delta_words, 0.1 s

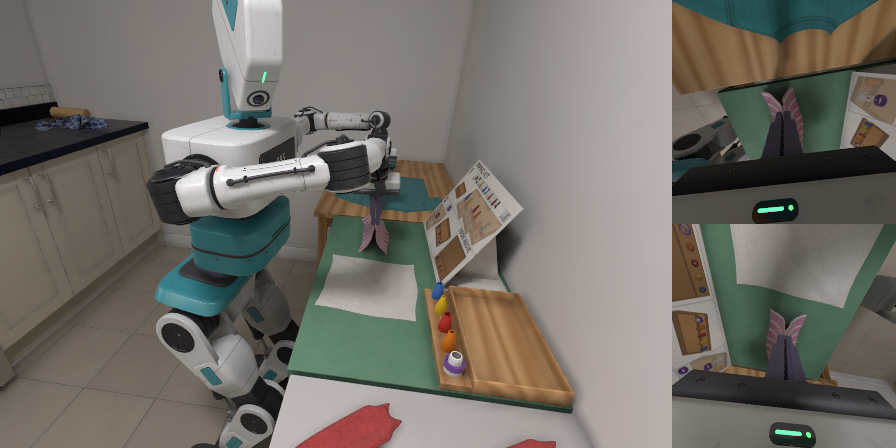R 144 462 960, 11 95 30, -99 7 13, 2. L 171 462 1178, 4 98 -22, 99 -7 -13, 2. Base. Camera 577, 2 45 89, 100 -5 0

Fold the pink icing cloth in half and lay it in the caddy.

R up 47 near 4 tipnear 1 tipright 2 close 2 L right 1 up 47 near 4 tipnear 1 tipright 2 close 2 B500500500
